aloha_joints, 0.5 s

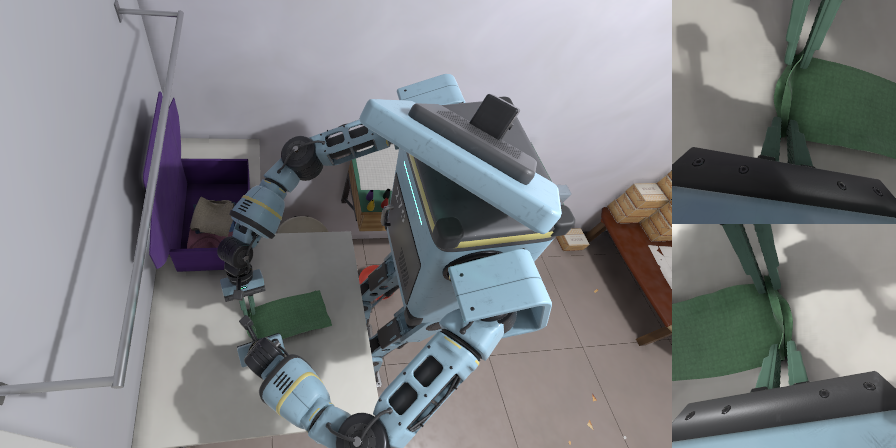R joints 74 5 -101 54 -77 52 -62, 468 51 17, -13 43 -89, 97 23 -3, 11. L joints 70 41 -97 89 -97 42 -31, 443 148 16, 9 -45 -89, -97 -24 3, 10. Torso joints 512. Base. Camera 419 498 1139, -18 -54 -82, -98 12 13
[1.221, 0.715, -1.686, 1.556, -1.687, 0.725, -0.541, 0.09, 1.299, 0.081, -1.754, 0.949, -1.348, 0.910, -1.082, 0.10, 0.512, 0.000, 0.000, 0.000]

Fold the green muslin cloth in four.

[1.216, 0.719, -1.691, 1.569, -1.706, 0.718, -0.524, 0.02, 1.298, 0.099, -1.761, 0.984, -1.359, 0.894, -1.064, 0.01, 0.512, 0.000, 0.000, 0.000]
